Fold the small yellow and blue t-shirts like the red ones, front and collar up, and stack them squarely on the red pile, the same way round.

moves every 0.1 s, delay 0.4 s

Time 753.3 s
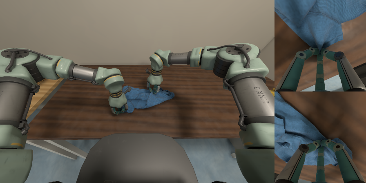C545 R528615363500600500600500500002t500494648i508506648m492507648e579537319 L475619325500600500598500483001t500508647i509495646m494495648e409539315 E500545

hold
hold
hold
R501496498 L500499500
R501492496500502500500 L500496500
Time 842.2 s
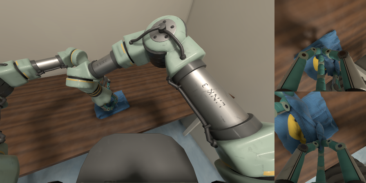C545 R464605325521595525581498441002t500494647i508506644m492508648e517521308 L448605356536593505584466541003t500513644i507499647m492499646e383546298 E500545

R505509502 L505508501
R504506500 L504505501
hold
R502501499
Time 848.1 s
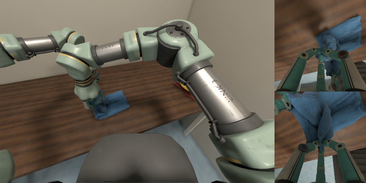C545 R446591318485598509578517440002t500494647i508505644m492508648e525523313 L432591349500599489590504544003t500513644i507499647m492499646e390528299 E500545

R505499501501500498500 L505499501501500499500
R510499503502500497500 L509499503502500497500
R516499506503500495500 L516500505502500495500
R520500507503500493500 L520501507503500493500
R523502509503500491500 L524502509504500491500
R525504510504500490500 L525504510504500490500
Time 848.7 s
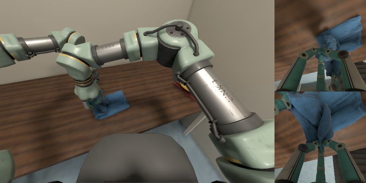C545 R447592318486599509578517440002t500494647i508505644m492508648e525522313 L433591349501599490590504544003t500513644i507499647m492499646e390528299 E500545

R526506511504500490500 L526505511505499490500
R526507510505500491500 L526507511504500491500
R525510510504500491500 L525510510504500491500
R524513509504500491500 L524513509504500491500
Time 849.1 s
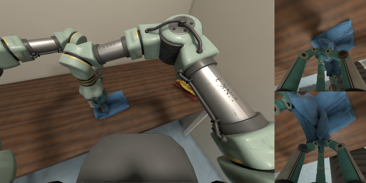C545 R454592321494599513580512441002t500494647i508505644m492508648e526519312 L440592352509599493590495544003t500513644i507499647m492499646e391531301 E500545

R522516509504500491500 L522516509505500491500
R520518508504500491500 L521518508505500491500
R519520507504500491500 L519519508504500491500
R518521507504500491500 L518520507504500491500
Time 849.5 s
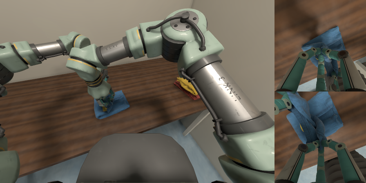C545 R463596325505598518581506441002t500494647i508505644m492508648e527518312 L448596356520598498588483543003t500513644i507499647m492499646e392537304 E500545

R515520506504500492500 L515520506504500492500
R512518504503500493500 L512518504503500493500
R508514502503500495500 L508514502502500495500
R506510501502500497500 L506510501502500496500
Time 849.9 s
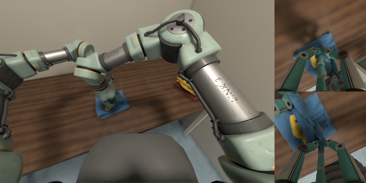C545 R470602328516596522581500441002t500494647i508505644m492508648e526520312 L456602360531595502586471542003t500513644i507499647m492499646e392544305 E500545

hold
L502502499
hold
R501499499
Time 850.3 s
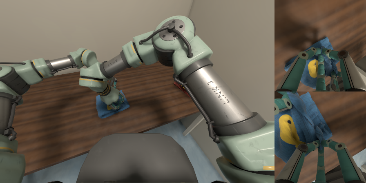C545 R473608330523594525581496441002t500494647i508505644m492508648e523521312 L459608361537593505584464541003t500513644i507499647m492499646e392549305 E500545

hold
hold
R498495498499500501500 L498494498499500502500
R495490496499500503500 L495489496499499504500
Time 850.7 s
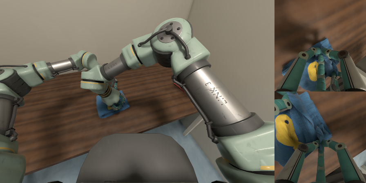C545 R474610330524593526581496441002t500494647i508505644m492508648e523522312 L460610362539592506583462541003t500513644i507499647m492499646e391551305 E500545

R491483494498500506500 L491483494498499506500
R488479491497500508500 L487479491497500507500
R484476490496500509500 L483476490496500509500
R481475489496500510500 L480475488495500510500
R479476489495500510500 L477476488495500511500
R478478488495500511500 L476477487495500511500
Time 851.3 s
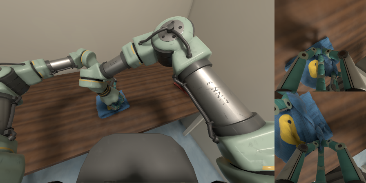C545 R472606329520595525581498441002t500494647i508505644m492508648e524520312 L458606361535594505584466542003t500513644i507499647m492499646e391547304 E500545

R478479488495500511500 L475479486495500511500
R477481487495500511500 L475480486495500511500
R477482487495500511500 L474482485495500511500
R476484486495500511500 L474484485495500511500
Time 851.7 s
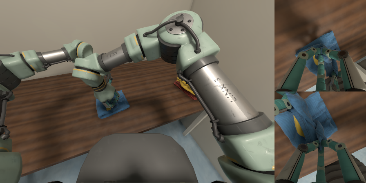C545 R465599326510597520581504441002t500494647i508505644m492508648e526519311 L451600358526597500587477543003t500513644i507499647m492499646e391540303 E500545

R475488486495500512500 L472488485495500512500
R474492487495500512500 L472492485495500512500
R475497488496500511500 L474496486495500511500
R478500489496500509500 L477499488496500509500
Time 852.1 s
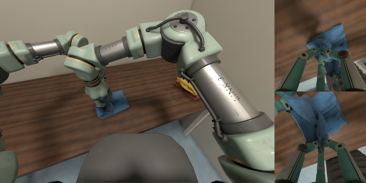C545 R456592322496599513580511441002t500494647i508505644m492508648e527519312 L440593352511599494589492544003t500513644i507499647m492499646e390531300 E500545

R484502491497500507500 L483501491497500507500
R489502493498500505500 L488502494498500505500
R495501496499500503500
hold
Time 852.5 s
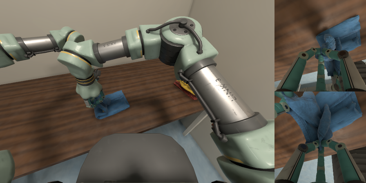C545 R446590317483598508578518440002t500494647i508505644m492508648e526523313 L430590348498599488590507544003t500513644i507499647m492499646e389527298 E500545

L501499499500500501500
hold
hold
hold
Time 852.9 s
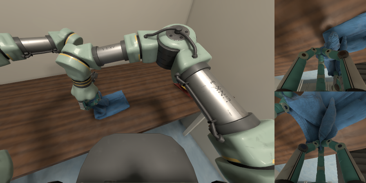C545 R442591315478597505577521439002t500494647i508505644m492508648e525525314 L426591346493599486589513544003t500513644i507499647m492499646e389526297 E500545

hold
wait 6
R505499500501500499500 L505499500501500498500
R509500502502500497500 L510499503502500497500
R515501505503500494500 L516501506503500494500
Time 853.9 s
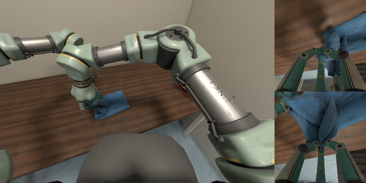C545 R442591315478597505577521439002t500494647i508505644m492508648e525525314 L426592346492599486589513544003t500513644i507499647m492499646e389526298 E500545

R519503507504500492500 L521502508503500492500
R523504509504500490500 L524504510504500490500
R525506510505500488500 L526506511505500488500
R526509510506500487500 L527509511506500487500
R525511510506500487500 L526511510506500487500
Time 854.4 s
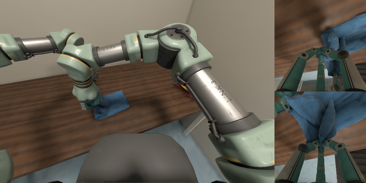C545 R445592317482598508578519440002t500494647i508505644m492508648e526523313 L430592347497599488589508544003t500513644i507499647m492499646e389528299 E500545

R524514509506500487500 L524514509506500487500
R522517509506500488500 L522517509506500488500e497521503
R520520508506500488500 L520521508506500488500
R518523508505500488500 L518522507506500488500
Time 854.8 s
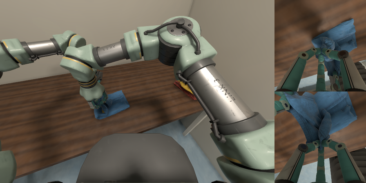C545 R454595321496599514580512441002t500494647i508505644m492508648e525520312 L438595352511599493590493544003t500513644i507499647m492499646e389534300 E500545

R515523506504500489500 L514523505505500489500
R511521504504500491500 L510520504504500491500
R507516502503500494500 L506516502503500494500
R504511500502500496500 L504511501502500496500
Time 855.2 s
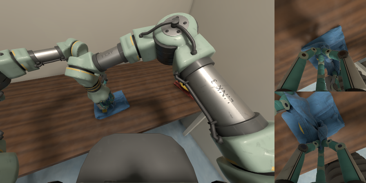C545 R462601324510597520581504441002t500494647i508505644m492508648e521520310 L446601355525597500588477543003t500513644i507499647m492499646e387542301 E500545

R503506500 L503506499
R502502499501500499500 L502502499
hold
hold
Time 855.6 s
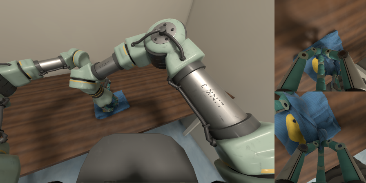C545 R465609326520595524581498441002t500494647i508505644m492508648e518523310 L450609357535594504585467542003t500513644i507499647m492499646e385548300 E500545

hold
R501498499499500503500 L501498499499500502500
R502498499498500506500 L502497500498500505500
R503498500496500509500 L503497500496500509500
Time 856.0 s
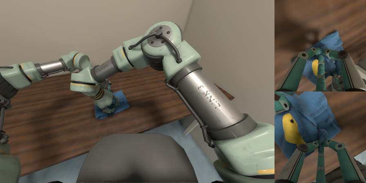C545 R466610326521594525581497441002t500494647i508505644m492508648e517524310 L450610357536593505584466541003t500513644i507499647m492499646e385549300 E500545

R504498501494500512500 L504497500495499512500
R504497501493500515500e536514518 L505497501494500515500
R505497501493500516500e541518519 L504497501493500516500
R505498500493500517500e541519517 L505497501493500517500
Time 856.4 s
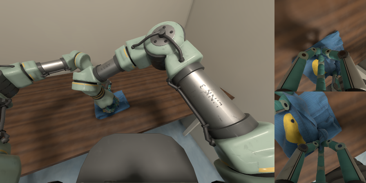C545 R466610326516596523581500441002t500494647i508505644m492508648e521524312 L450610357531595503586470542003t500513644i507499647m492499646e387547302 E500545

R505498501493500517500 L504498500493500517500
R504499501493500517500 L505498501493500517500
R505499501493500517500 L505498501493500517500
R505500501492500517500 L506498501493500517500
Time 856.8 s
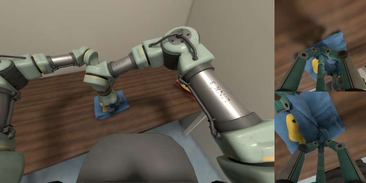C545 R466609327499599515580510441002t500494647i508505644m492508648e534528317 L451609358514599495589490544003t500513644i507499647m492499646e397541308 E500545

R505500501492500517500 L505499501493500517500
R505500501493500517500 L506500501493500517500
R505501501493500516500i469481471 L506501501493500517500
R505501501493500515500 L506500501494500516500
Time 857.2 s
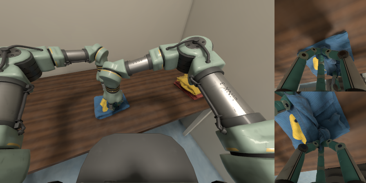C545 R467609327479597506577521440002t500494647i508505644m492508648e548535321 L452609358494599486589511544003t500513644i507499647m492499646e409536314 E500545

R505501500494500513500 L505500501495500514500
R504501500496500510500 L504500500496500510500
R503501499497500507500 L503500500497500507500
R501500499 L501499499498500504500
